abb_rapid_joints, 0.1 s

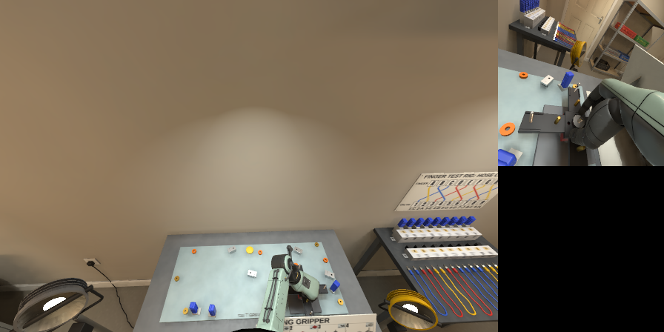R joints 15 3 83 -37 -85 101, 470 -234 102, 13 -4 -99, -35 -94 0, 21, tips 20 28 149, 20 84 150, 8 53 90, -13 48 80. Torso joints 833. Base. Camera 117 6 1068, 80 5 -60, 7 -100 0
MoveAbsJ [14.9,3.3,83.5,-37.5,-84.8,101.1], vmax, fine, tool0;
g_MoveTo 20.7;
Set_thumb [19.7,28.3,148.6];
Set_index [20.3,83.5,149.8];
Set_middle [7.7,52.7,89.9];
Set_ring [-13.4,48.0,80.1];
Set_torso [833.3];
Set_base [0.0,0.0,0.0];

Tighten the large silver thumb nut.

g_MoveTo 19.2;
Set_thumb [19.7,30.3,148.6];
Set_index [20.3,82.6,149.8];
Set_middle [7.3,52.8,89.6];
Set_ring [-13.5,48.1,79.7];
Set_base [0.1,0.0,0.0];
